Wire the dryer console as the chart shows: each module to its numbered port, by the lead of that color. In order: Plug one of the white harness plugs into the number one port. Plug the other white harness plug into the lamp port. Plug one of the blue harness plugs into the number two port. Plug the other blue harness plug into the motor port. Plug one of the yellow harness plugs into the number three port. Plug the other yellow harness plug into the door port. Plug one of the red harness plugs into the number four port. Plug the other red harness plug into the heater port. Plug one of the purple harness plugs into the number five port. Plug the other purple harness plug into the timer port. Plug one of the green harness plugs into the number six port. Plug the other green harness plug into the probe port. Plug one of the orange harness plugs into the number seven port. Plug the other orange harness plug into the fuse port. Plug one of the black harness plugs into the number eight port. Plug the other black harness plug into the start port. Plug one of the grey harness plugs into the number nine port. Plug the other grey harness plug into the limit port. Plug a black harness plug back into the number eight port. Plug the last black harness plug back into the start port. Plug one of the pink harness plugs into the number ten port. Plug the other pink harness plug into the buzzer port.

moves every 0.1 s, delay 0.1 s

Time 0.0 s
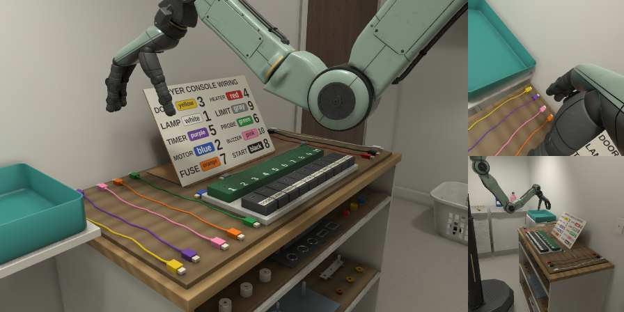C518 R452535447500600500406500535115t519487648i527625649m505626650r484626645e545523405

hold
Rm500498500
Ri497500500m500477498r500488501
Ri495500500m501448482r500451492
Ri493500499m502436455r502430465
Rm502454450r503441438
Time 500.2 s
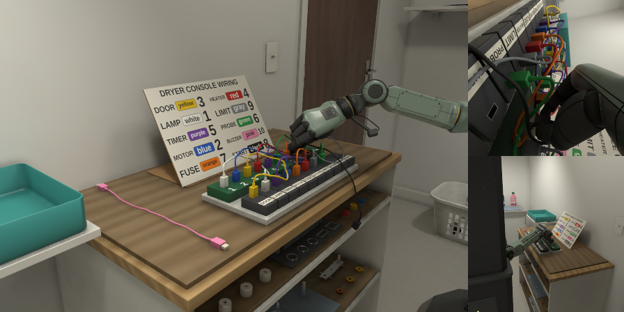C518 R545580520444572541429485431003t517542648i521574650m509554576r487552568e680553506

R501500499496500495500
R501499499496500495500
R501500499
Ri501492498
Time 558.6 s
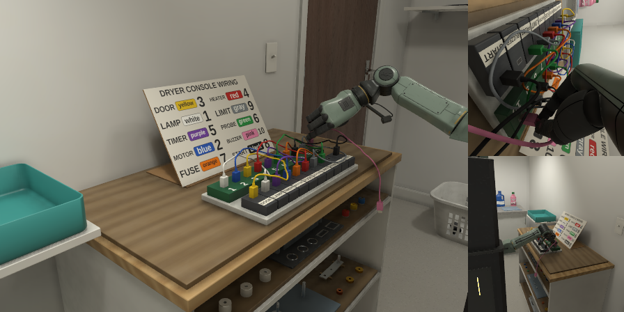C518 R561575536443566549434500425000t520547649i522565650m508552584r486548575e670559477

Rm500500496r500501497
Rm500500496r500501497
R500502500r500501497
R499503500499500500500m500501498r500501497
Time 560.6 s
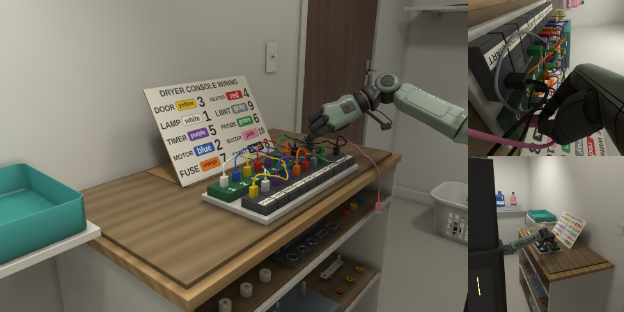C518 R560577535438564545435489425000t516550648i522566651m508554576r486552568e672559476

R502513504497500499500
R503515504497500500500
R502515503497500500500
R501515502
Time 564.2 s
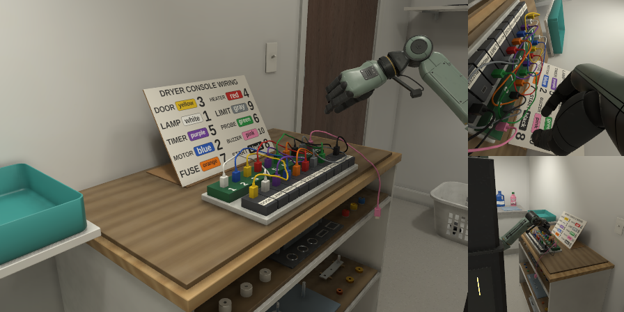C518 R574551524456572554417491444013t519533649i521577650m508552589r486549580e677561470

R516496451488519494500
R510504452487519494500
R504511457488518493500
R500515459488517493500
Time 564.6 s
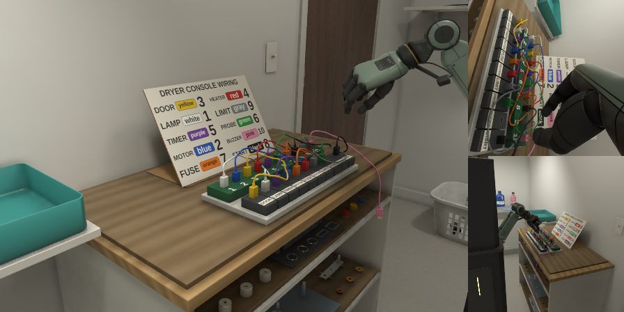C518 R583549503479584550404492473011t519535649i521577650m508552589r486549580e679561464

R495519461490518493500
R492522463492519493500
R491524463493519493500
R491525462495520493500
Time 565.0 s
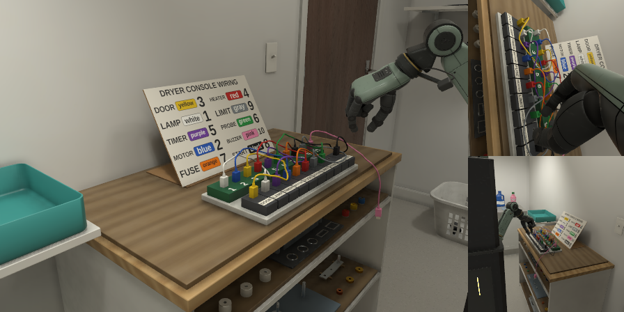C518 R582557485501592540400501502011t519535649i521577650m508552589r486549580e675561461

R491525464498520494500
R493519472500515496500
R496512482500509498500
R498505492500504500500
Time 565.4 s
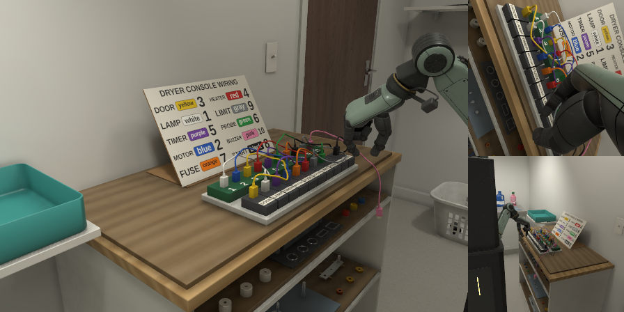C518 R579568470520592534405509529011t519535649i521577650m508552589r486549580e667560457

R500501499500501500500
hold
hold
hold
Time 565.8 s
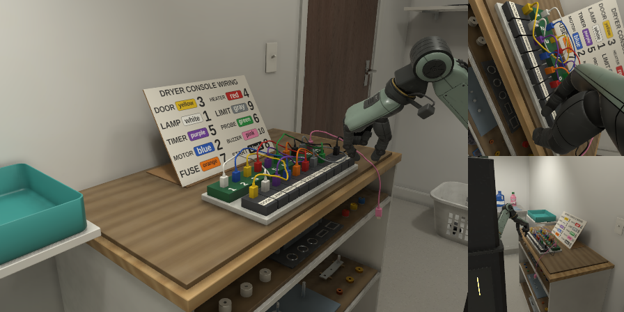C518 R579569468522592533406510533011t519535649i521577650m508552589r486549580e666559456

B498500500
B490500499
B479500499
B468500498
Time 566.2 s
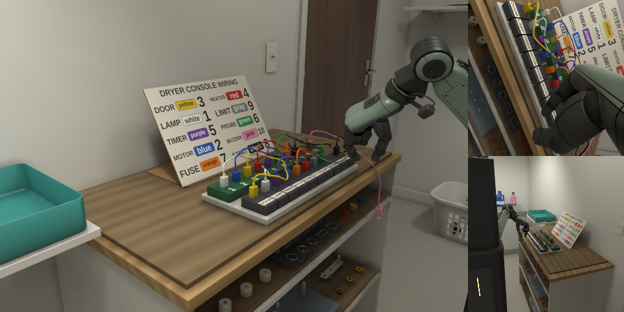C518 R580569469522592533406510533011t520535649i521577650m508552589r486549580e668559457

B459500496
B451500496
B446500496
B444500496
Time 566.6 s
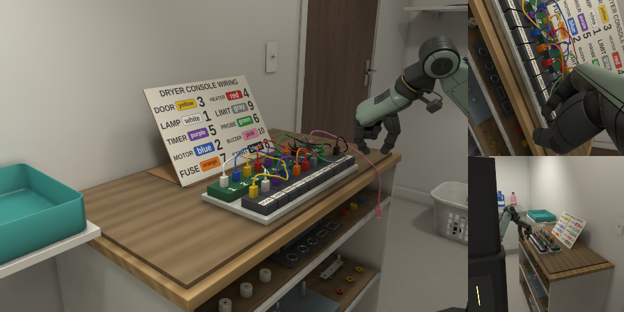C518 R591569483522592533406510534011t519535649i521577650m508552589r486549580e679559470

B445500495
B447500496
B452500497
B461500497
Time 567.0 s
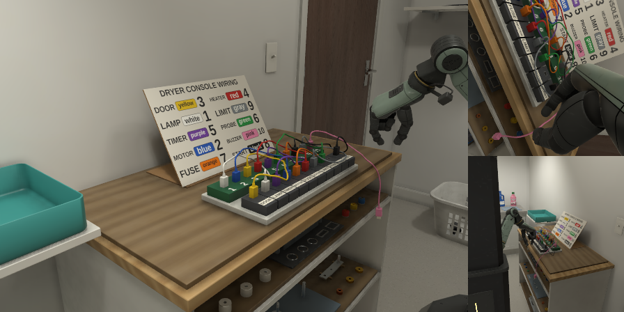C518 R607569503522592533407510535011t519535649i521577650m508552589r486549580e695559489

B470500498
B481500499
hold
hold
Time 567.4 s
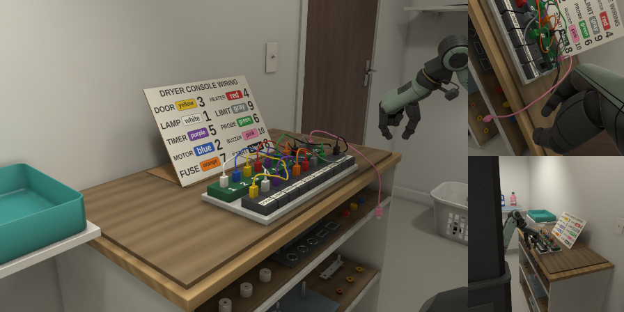C518 R617569515522592532407510535011t519535649i521577650m508552589r486549580e704559500

hold
hold
hold
hold
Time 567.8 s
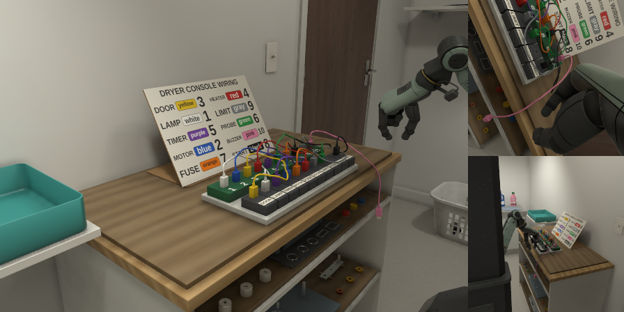C518 R616569514522592533407510535011t519535649i521577650m508552589r486549580e704559500

hold
hold
R501507496502501500500t500497500i499504500
R502516492504501501500
